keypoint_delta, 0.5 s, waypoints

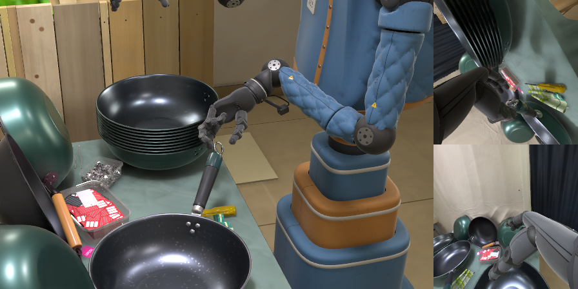R -177 589 1685, 14 64 -75, -94 -15 -30, 96, tips 17 -13 122, 29 106 123, 6 107 125, -18 107 121. L 21 849 1460, -26 34 -90, 87 -33 -37, 48, tips 17 -14 124, 26 -79 125, 6 -79 124, -13 -40 67. Camera 1008, 1 51 86, 100 -1 0

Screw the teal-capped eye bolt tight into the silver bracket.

R500500500 L484523438500500500500500500t500500500i500500500r500500500
